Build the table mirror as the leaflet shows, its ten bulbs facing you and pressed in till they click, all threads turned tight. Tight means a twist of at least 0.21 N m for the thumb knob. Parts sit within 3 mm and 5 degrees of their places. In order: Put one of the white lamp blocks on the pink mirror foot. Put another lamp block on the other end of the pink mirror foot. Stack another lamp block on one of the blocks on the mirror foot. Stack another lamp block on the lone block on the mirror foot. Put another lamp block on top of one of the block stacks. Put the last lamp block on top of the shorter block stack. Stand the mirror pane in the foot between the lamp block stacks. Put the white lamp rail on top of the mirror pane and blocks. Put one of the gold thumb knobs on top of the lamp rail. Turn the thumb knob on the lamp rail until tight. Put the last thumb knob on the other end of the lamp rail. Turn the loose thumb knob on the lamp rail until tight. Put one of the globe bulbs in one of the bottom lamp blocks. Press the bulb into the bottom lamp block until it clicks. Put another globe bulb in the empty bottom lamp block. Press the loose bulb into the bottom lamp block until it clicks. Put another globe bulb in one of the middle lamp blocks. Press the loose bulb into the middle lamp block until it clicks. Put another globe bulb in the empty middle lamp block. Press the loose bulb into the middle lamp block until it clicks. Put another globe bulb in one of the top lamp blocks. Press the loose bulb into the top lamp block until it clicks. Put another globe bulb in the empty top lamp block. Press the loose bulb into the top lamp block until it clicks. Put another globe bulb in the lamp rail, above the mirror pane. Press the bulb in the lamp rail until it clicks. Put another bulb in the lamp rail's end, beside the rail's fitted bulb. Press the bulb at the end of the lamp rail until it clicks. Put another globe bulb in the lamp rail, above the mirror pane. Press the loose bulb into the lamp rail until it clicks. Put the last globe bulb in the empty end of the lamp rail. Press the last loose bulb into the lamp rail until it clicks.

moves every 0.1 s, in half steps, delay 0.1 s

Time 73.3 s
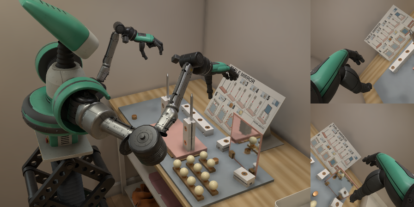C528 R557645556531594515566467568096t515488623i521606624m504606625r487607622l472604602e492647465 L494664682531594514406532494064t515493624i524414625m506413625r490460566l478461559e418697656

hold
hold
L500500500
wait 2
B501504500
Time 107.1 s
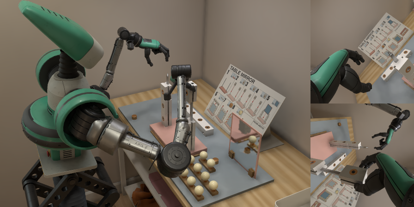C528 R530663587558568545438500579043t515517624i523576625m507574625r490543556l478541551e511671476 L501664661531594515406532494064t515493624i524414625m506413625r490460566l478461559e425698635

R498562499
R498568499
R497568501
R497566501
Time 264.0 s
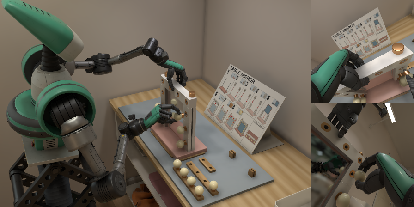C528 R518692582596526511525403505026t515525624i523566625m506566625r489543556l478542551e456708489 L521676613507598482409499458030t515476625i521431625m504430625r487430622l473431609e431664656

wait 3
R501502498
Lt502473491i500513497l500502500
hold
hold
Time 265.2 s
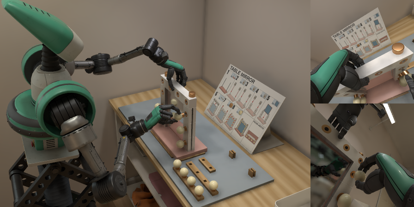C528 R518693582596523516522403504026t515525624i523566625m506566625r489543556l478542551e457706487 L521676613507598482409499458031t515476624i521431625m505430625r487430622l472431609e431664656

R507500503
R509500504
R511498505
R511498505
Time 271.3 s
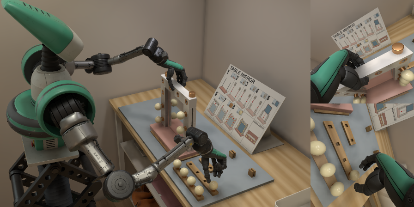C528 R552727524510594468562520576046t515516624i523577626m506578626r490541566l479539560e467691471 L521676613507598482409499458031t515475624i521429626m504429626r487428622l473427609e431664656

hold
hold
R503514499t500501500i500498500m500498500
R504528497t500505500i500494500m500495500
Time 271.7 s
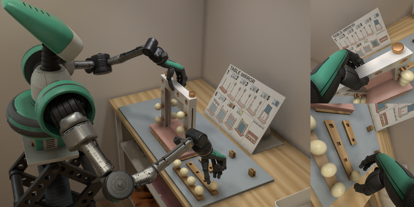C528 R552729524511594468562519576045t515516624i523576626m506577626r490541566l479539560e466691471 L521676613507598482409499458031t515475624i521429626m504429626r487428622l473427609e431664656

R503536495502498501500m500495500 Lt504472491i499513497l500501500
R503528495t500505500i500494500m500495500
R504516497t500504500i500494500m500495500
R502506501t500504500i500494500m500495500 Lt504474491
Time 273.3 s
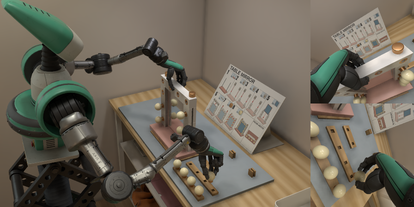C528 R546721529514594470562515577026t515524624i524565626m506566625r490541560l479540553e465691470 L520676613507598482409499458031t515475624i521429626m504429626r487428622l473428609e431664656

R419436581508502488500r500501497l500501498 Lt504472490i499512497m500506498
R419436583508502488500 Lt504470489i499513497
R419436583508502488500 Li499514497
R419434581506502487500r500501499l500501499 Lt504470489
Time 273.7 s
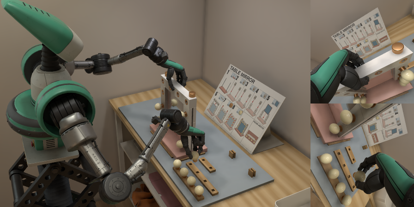C528 R530708545522594474564506577026t515524624i524565626m506566625r490541557l478541551e465694472 L520676613507598482409499458030t515474624i521429626m504428626r487428622l473428609e431664656

R419436583507502486500 Lt504471490
R420440584510502485500
R424446590511502481500 Lt504473491i499513497
R428454596515502474500 Lt504474491i499512497
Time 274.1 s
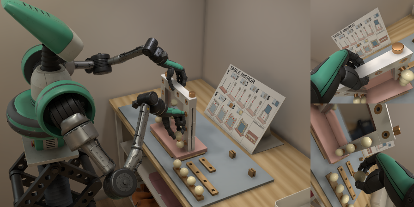C528 R516697560531593479565495576026t515524624i524565626m506566625r490542556l478542551e467696480 L520676613507598482409499458031t515474624i521429626m504428626r487428622l473428609e431664656

R432464605519504465500 Lt504475492m500505499
R436474611522506457500 Lt504476492i500511497
R444488617527506453500
R452498621530506446500
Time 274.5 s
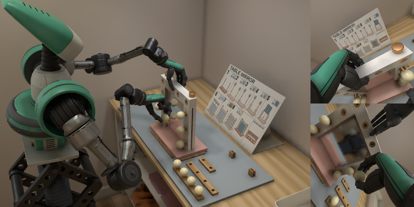C528 R502690584556582491562465570026t515524624i524565626m506566625r490542556l478542551e468702499 L520676613507598482409499458031t515474624i521429626m504428626r487428622l473428609e431664656

R460510623533508440500 Lt504472490i499512498
R462514623533508436500e478518574 Lt504470489i499513497m500506499
R465518625533508434500e481510586 Lt504469488
R467518626533508434500e480500599 Lt504473490
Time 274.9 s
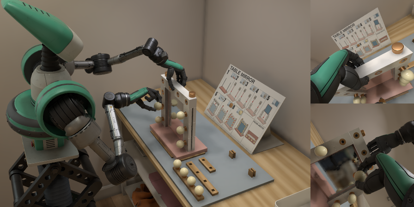C528 R495691609585553502543428554026t515524624i524565626m506566625r490542556l478542551e464706514 L520676613507598482409499458030t515474624i521429626m504428626r487428622l473428609e431664656

R471518621534506438500e477492609 Lt504474491i500512497
R477516613530504446500e483476616 Lt504476492i500511498m500505499
R498512583521502461500e498466592
R518504551510502478500e507470556 Lt503477493
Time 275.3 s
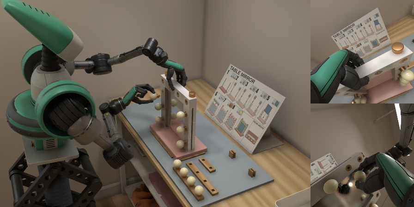C528 R491692632598517506514408536026t515524624i524565626m506566625r490542556l478542551e461702536 L520676613507598482409499458031t516474624i521429626m504428626r487428622l473428609e431664656

R522502519 Lt503478493i499510498
Lt503479494m500504499
Lt503480494i499509498
Li500509498
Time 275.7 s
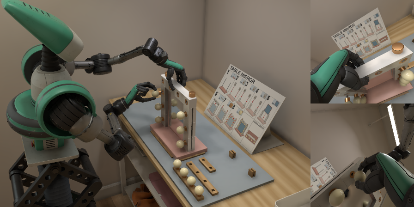C528 R494692634599514505511407535026t515524624i524565626m506566625r490542556l478542551e461700539 L521676613507598482409499458031t515475624i521429626m504428626r487428622l473428609e431664656

hold
R502502501500498500500 Lt504474492i500510498
R504502502502494501500 Lt504473491i499511498m500505499
R504502502500494500500 Lt504474491i499511497
R504500500500496500500 Lt503476492
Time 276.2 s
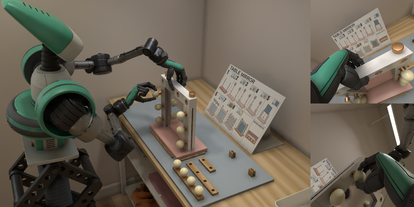C528 R494693634599514508510407535026t515524624i524565626m506566625r490542556l478542551e462700538 L520676613507598482409499458031t515474624i521429626m504428626r487428622l473428609e431664656

R506500501
R507500503e507492503 Lt504473491
R507500503e512488508 Lt504471489i500512497m500506498r501502499
R509500504e514486509 Lt504470489i500513497
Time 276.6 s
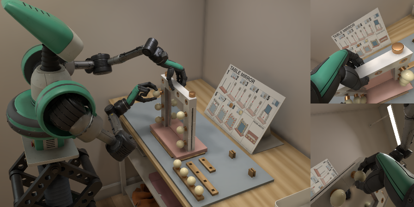C528 R495693635599514509510407535026t515524624i524565626m506566625r490542556l478542551e463699538 L520676613507598482409499458031t515474624i521429626m504428626r487428622l473428609e431664656

R513500506e512488508 Lt504471489
R513502506 Lt504470489r500501500
R511500505t504524493i498486496m500490497r500501499 Lt504471489
R510500502 Lt504472490
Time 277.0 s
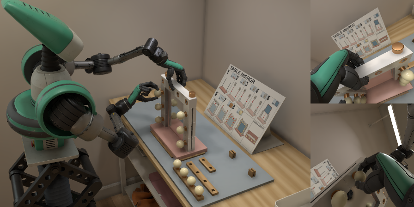C528 R496693636599514509510407535026t514524624i524565626m506566625r490542556l478542551e465697539 L520676613507598482409499458030t515474624i521429626m504428626r488427622l473428609e431665656

Lt504473490i499513497
Lt504474491m500506499
Li499512498
Rt504520495i498489497m500493498 Lt504475491
R508502502t502508499i499496499m500497499 L502500501m500505499
Rt500499500i500501500m500501500 L500502500t503477493i500511498r500501500
R506502501t500499500i500501500 Lt503479494i500510498
Rt500499500i500502500m500502500 Lt503481495i500509498m500504499
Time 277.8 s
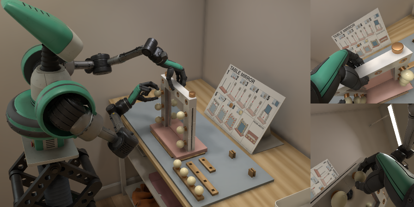C528 R497693636599514509510407535029t514522625i524565626m506567625r490543556l478542551e465697539 L520676613508598482409499458031t515474624i521428626m504428627r488427622l473427609e431665656

Rt500499500i500502500m500502500 Lt503483495
Rt501496500i500506500m500505500r500499501l500500501 Lt502484495i499508498
Rt501492500i500511500m500510500r500498504l500499504 Lt503479494i499509498
R498500499m500508500l501497504 Lt503473490i499512497m500506498
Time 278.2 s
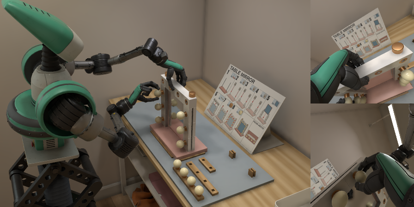C528 R497693636599514508510407535037t514519625i524570626m506571625r490542556l478542551e465697539 L520676613507598482409499458031t515474624i521428626m504428627r488427622l473427609e431665656

R487500494t500498500r500499506l500499504 L500500500t504467487i500516496m500508498r500503499l500501500
R474498485t500502500r500499505l500500502 Lt505466486i500517496
R467486486r500499504l500500502 Lt505465485m500509498
R469472492r500500502 Lt504468487m500508498
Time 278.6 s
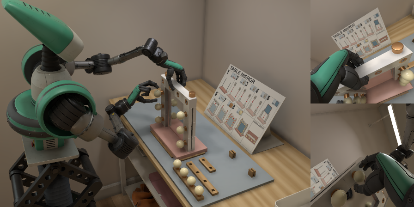C528 R495693635599514509510407535048t515515625i524577626m506578625r490541563l478540556e465698538 L520676613507598482409499458030t515473624i521428626m504428626r488427622l473427609e431665656

R483468503r500500502l501500502 Lt504470488i499516496r500502500
R499474511 Lt504473490i499514496m500507498
R515480516l500500502 L498500499t503477492i499512497m500506498r500501500
R523484517 L495500497t503478493i500511498m500505499
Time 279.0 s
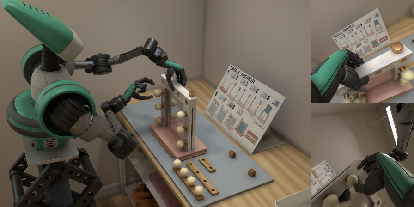C528 R491687635599514509510407535046t515516625i524578626m506578625r490540565l479540558e465698539 L520676613507598482409499458030t515473624i521428626m503427626r488427622l473427609e431665656

R524488516 L491500496l500501500
R524492514l501500501 L489500495t504473490i500515497m500508498r500502499
R528494511t505507500 L489500495t503475490i499517496m501510497l500502500
R529496509t507510500 L487500494t503477491i499519496m501512497l500502500
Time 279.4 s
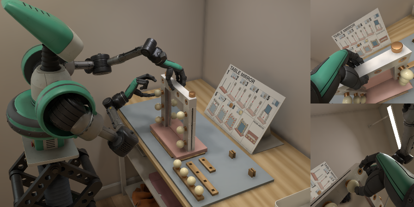C528 R493685638598515508512407535055t508507624i524578626m506578625r490540566l479539559e464696542 L519676613508598482409500458030t516470623i522425626m503424627r487424622l473424609e430665657

R526498506t510514500 Lt503476490i499521495m500513497
R524498505t512518501 Lt502474490i499525494m500517495l499502500
R522498504t514520501 Lt503473489i499526493r500505499l499502500
Rt516522500
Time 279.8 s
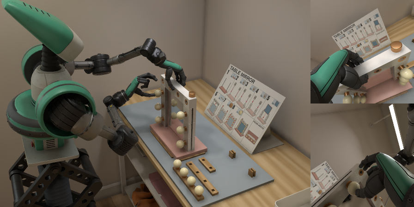C528 R494684638598517508513408536058t507505623i524578626m506578625r490540566l479539560e464696542 L519676612508598482409500458030t516468623i521423626m504423627r487422622l473423609e430665657

Rt517525500 Lt503475489i499525493
Rt518527499
Rt519528498 Lt502476490i499525494m501517495r500505499
Rt519530498 Lt503473488i499527493m501518495
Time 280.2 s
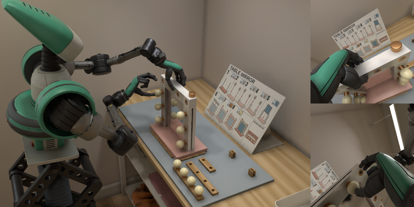C528 R494685638598517507514408536056t509506624i524578626m506578625r490540566l479539560e464696542 L519676612508598482409500458030t516468623i522423626m504423627r487422622l473422609e430665657

Rt520532497 Lt503471487
Rt521533496
R521500503t521534495 L495500497
R504506491t521535495e512496488 L502500501
R489512477503498493500t521535494 L509500504
R481512469503498499500t518531493 L509500504
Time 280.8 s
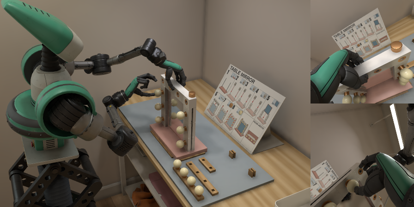C528 R493686636598517507513408537046t518516625i524578626m506578625r490540566l479539560e465697540 L519676613508598482409500458030t515469623i522425626m504424627r487423621l473423609e430665657

R484512459500500509500 Lt503471488i499522494m500514496l500502500
R494522433495504529500t491487503 Lt503472489i499518495m500511496l500502500
R507532406490508544500t485477506 Lt502474490i499517496m500510497r500501500
R517538393488510554500t486478505e503528415 Lt502475491i499516496m500509497
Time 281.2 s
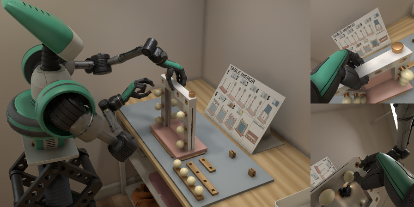C528 R490690626595529505525411538029t526534621i524578626m506578625r490540566l479539560e465702530 L520676613507598482409499458030t516472624i522428626m504427626r487426621l473426609e431665656

R520540392487510556500e502522417 Ll500502500
R522540393487510556500t497495500e498518420 Lt503472489
R522540393487512556500e494514420 L502500501
R522540393487512556500e490510422 Lt503471489i499517496
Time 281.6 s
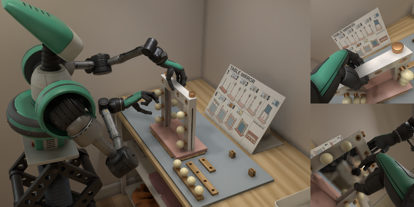C528 R494699604578563496558431543045t516517624i524578626m506578625r490540566l479539560e465706513 L520676613507598482409499458030t516473624i521428626m504427626r487426621l472426609e431665656

R525540392487512556500e489506424 Lt503469487i499518495m500510497r500502500
R525544392486510558500e488502423 Lt503468487l500502500
R528544394486510558500e488496428
R534544396485512559500e489492435 Lt503469488
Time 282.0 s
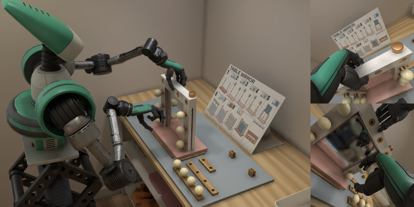C528 R497707584552585486580458543046t515517624i524578626m506578625r490540566l479539560e463706501 L520676613507598482409499458030t515472624i521428626m504427626r487426621l472427609e431665656

R541544400484512561500e494490446
R557544412485512564500 Lt503471488
R574542429485512564500
R594540460486512562500 Lt503472489i499517496
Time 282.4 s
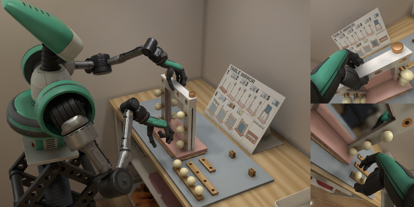C528 R505718562506596473593505537046t515517624i524578626m506578625r490540566l479539560e463704490 L520676613507598482409499458030t515473624i521428626m504427626r487426621l472427609e431665656

R596540484488508554500
R569542499493506534500 Lt503469488i500518496
R533540500498502514500
R508526502499500502500
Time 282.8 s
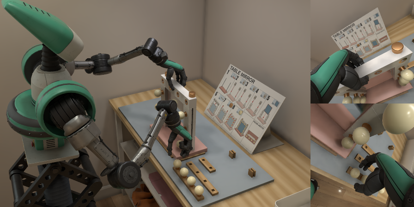C528 R520726558473591467588537531046t515517624i524578626m506578625r490540566l479539560e469701498 L520676613507598482409499458030t515473624i521428626m504427626r487426621l472427609e431665656

R500510500 Lt503471489i499517496m501509498
Lt503472490i499516496
Lt503473491m501508498
Lt502474491i499515496m500508498r500501500
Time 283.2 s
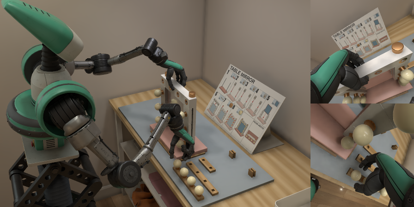C528 R520728558474591467588537531046t515517624i524578626m506578625r490540566l479539560e469702498 L520676613507598482409499458030t515473624i521428626m504427626r487426621l472427609e431665656

Lt502475492i499514497
R500504500t500504500i499495499m500497500 Lt502476492m500507498
R499516497t500505500i499493499m500495500 Lt502475491
R495528496501500498500t500505500i500494500m500495500 Lt502474491
R495532496t500504500i500496500m500495500 Lt503472490i500515497m500508498
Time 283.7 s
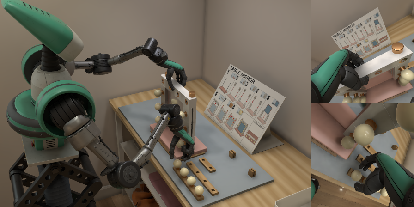C528 R520730558474591467588537531040t515519624i524573625m506575625r490540566l479539560e468702497 L520676613507598482409499458031t515473624i521428626m504427626r487426622l472427609e431665656

R495526496t500504500i500496500m500495500 Lt503470489i500516496
R499514497501500498500i500495500m500495500
Rt500504500m500495500 Lt503472490i499516496
Rt500501500i500501500m500499500
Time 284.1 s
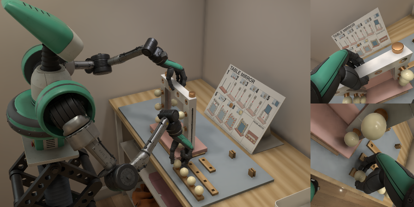C528 R519735557475591468588535532030t515523624i524567625m506568625r490540566l479539560e466703495 L520676613507598482409499458030t515473624i522428626m504427626r487426622l472427609e431665656

Rt500510498i499497499m500497499r500500499l500500499
Rt501519495i499493498m500493497r500500497l500500497 Lt502473490i499515496
Rt502523493i499489497m499490496
Rt502521494r500500497l501500497
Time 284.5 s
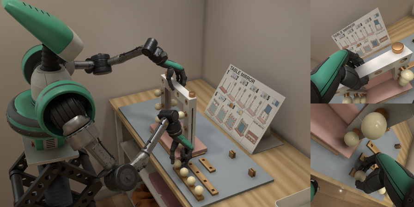C528 R519735557475591468588535532027t515526624i524567625m507568625r490540564l479540558e466703495 L520676613507598482409499458030t515473624i521428626m504427626r487426622l472427609e431665656

R500498500t502522494i498488497m499488496r500500497 Lt503471489
R500486500l500500498
R499468502501500498500r500500497l500500498 Lt503470488i499516496
R493442510506500487500l500500498
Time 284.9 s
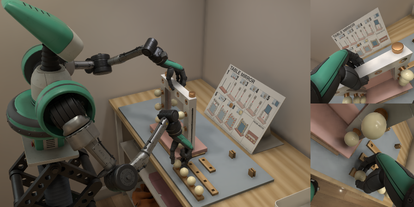C528 R519734557475591468588535532026t515526624i523567625m506567625r491540561l479540555e466703495 L520676613507598482409499458030t515473624i521428626m504427626r487426622l472427609e431665656

R484424519512500475500i499489497r500501497l500501498
R469418532518500458500 Lt503471489i500516496
R461422541524502445500
R455426547527502438500r499501499l500501498 Lt503472490i500515496
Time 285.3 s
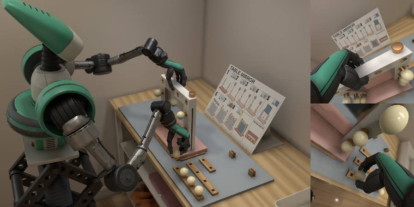C528 R516719562495597476593513534026t515526624i523567625m506567625r491541558l479541553e464704493 L520676613507598482409499458030t515473624i521428626m504427626r487426622l472427609e431665656

R455428549528500436500e482506478 Lt503473490
R455428552528500436500 Lt502474491i499514497m501507498
R458428551529500434500t501522493r500501499
R463428555529500434500
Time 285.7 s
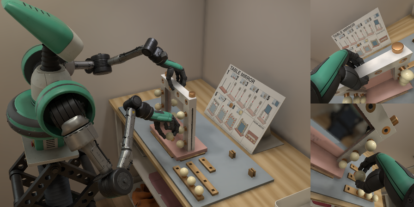C528 R509704572538592495589465531026t515526624i524567625m506567625r490541557l478541551e461705490 L520676613507598482409499458030t515473624i521428626m504427626r487426622l472427609e431665656

R467430560528500436500
R477428567528500436500e506506538
R487428574527500438500e516502550
R504432580525500443500e523496559
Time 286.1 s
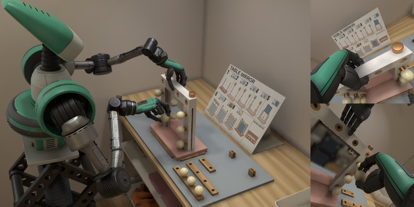C528 R504688585574567511564426519026t515526624i524567625m506567625r490542556l478541551e462707497 L520676613507598482409499458031t515473624i521428626m504427626r487426622l472427609e431665656

R521442576520500452500 Lt503473490m500507498
R531462557512500470500
R529484532506500487500
R518496513 Lt503472489i500515496
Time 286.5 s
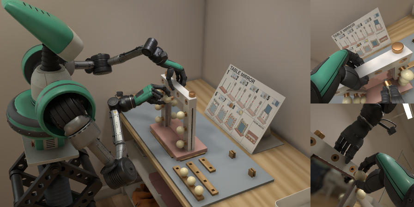C528 R508677598589543517542410509026t515526624i524567625m506567625r490542556l478541551e465705506 L520676613507598482409499458030t515473624i521428626m504427626r487426622l472427609e431665656

R507500503
hold
Lt503470488i499516496m500508498
Lt503468487i499517496
R500500500503496495500 Lm500509498r500502500
